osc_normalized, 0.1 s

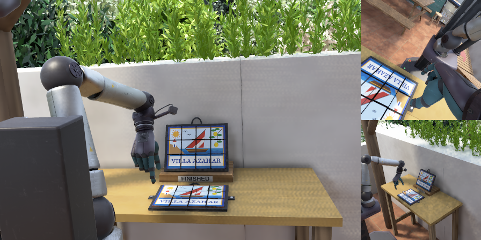R 396 -77 115, 13 -15 -98, -99 -3 -12, 52, tips 14 1 125, 15 92 126, 7 43 74, -10 41 66, -21 39 59. Base. Camera -634 -350 500, 96 17 -20, 16 -98 -6

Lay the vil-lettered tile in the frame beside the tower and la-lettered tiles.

[0.000, -0.001, 0.028, 0.014, -0.018, -0.001, -0.08, 0.000, 0.000, 0.000, 0.000, 0.000, 0.000, 0.000, 0.000, 0.000, 0.000, 0.000, 0.000, 0.000, 0.000, 0.000, 0.000, 0.000, 0.000]
